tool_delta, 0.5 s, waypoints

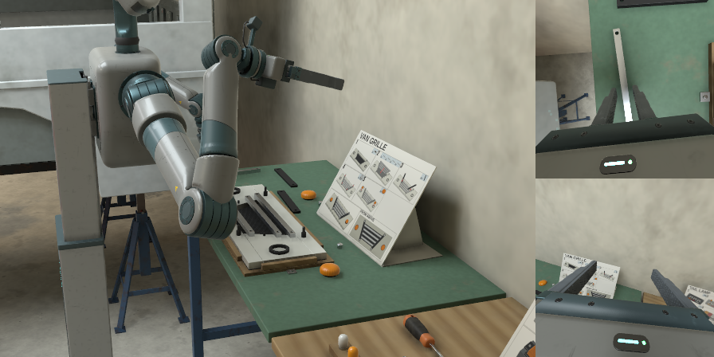R 122 302 1624, 86 29 43, 46 -5 -89, 128. L -173 798 2520, 28 95 11, 38 0 -93, 37. Base. Camera 816, 0 32 95, 100 1 0

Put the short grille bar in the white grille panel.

R500500500500500500500 L495500512500500500470 B500500500
